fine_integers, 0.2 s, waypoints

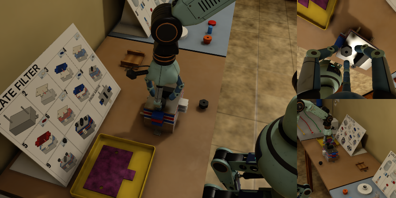R 368 131 142, 1 0 -100, 17 -99 1, 48, tips 0 -32 146, 28 16 146, -27 16 146. Camera 176 647 707, 29 -63 -72, -91 -42 0
36766,13082,14193,31259,2631,110,4778,0,-3224,14635,2768,1592,14637,-2713,1602,14607

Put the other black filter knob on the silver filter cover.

35179,10842,15593,30714,6423,118,5038,0,-3316,14635,2869,1661,14636,-2902,1651,14608
